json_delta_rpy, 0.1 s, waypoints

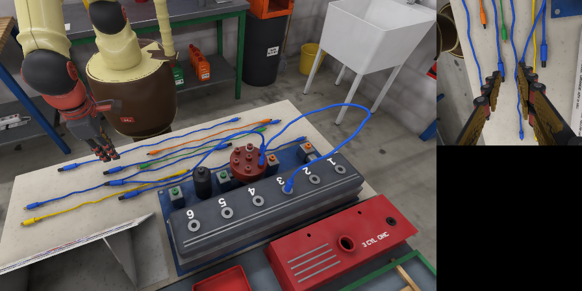R 540 109 156, -14 -3 -99, 93 33 -15, 26. Base. Camera 949 444 659, -65 -3 -76, -2 100 -2

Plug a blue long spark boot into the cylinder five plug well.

{"arm": {"position": {"x": 30.6, "y": -13.6, "z": -54.5}, "rotation": {"roll": -0.9, "pitch": 0.0, "yaw": -11.6}}, "base": {"forward": 0.6, "left": -0.1, "turn_left": 0.0}}
